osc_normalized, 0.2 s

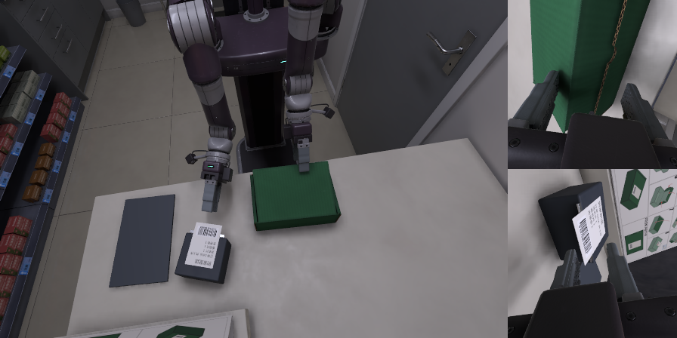R 571 -222 969, 89 -28 -36, 35 -10 93, 34. L 470 54 971, 59 -2 -81, -81 2 -59, 76. Base. Camera 839 -76 1605, -50 -1 -87, 12 99 -9

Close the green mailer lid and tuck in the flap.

[0.000, 0.000, 0.000, 0.003, 0.005, 0.000, 0.27, -0.038, -0.001, -0.095, 0.005, -0.003, -0.001, -0.62, 0.000, 0.000, 0.000]
